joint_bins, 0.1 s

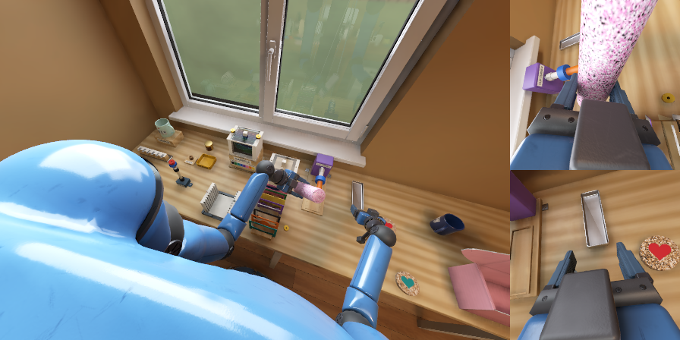R joints 9 7 87 17 -47 -23, 643 -252 72, 76 11 -65, 14 -99 0, 78. L joints -2 8 100 47 -81 -100, 556 39 164, 33 -73 -60, -85 4 -52, 59. Torso joints 684. Base. Camera 96 36 842, 53 29 -80, 48 -88 0

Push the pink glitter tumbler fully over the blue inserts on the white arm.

128 128 128 128 128 128 211 118 124 131 115 129 108 133 128 128 128 128
